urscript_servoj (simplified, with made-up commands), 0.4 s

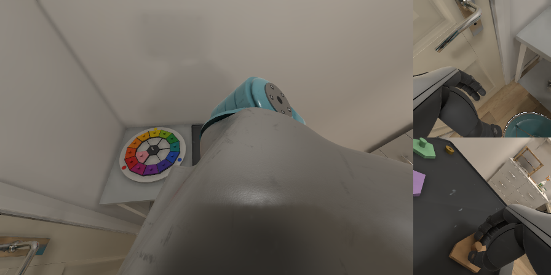R joints -52 0 28 124 -6 -97 128, -40 -438 33, 0 0 -100, -86 -51 0, 21, tips 16 29 124, 24 65 125, 7 64 125. L joints 13 18 -31 131 20 -113 63, 312 109 172, -37 -30 -88, -87 -22 44, 60, tips 15 -9 124, 21 -84 125, 4 -84 125. Torso joints 422. Base. Head -73 52. Camera 57 -72 672, 18 -59 -78, -96 -29 0
right: servoj([-0.9034, 0.0033, 0.4959, 2.1694, -0.0967, -1.6907, 2.2321])
right: rq_move(200)
right: set_thumb([0.016, 0.029, 0.124])
right: set_index([0.024, 0.065, 0.125])
right: set_middle([0.007, 0.064, 0.125])
left: servoj([0.2223, 0.3110, -0.5368, 2.2808, 0.3517, -1.9779, 1.0976])
left: rq_move(96)
left: set_thumb([0.015, -0.009, 0.124])
left: set_index([0.021, -0.084, 0.125])
left: set_middle([0.004, -0.084, 0.125])
set_torso([0.422])
set_base([0.000, 0.000, 0.0000])
set_head([-1.2746, 0.9019])

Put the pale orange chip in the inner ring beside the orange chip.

right: servoj([-0.8974, 0.0024, 0.4918, 2.1557, -0.1018, -1.6812, 2.2340])
right: rq_move(231)
right: set_thumb([0.015, 0.034, 0.124])
right: set_index([0.024, 0.058, 0.125])
right: set_middle([0.007, 0.056, 0.125])
set_base([0.000, 0.000, 0.0003])
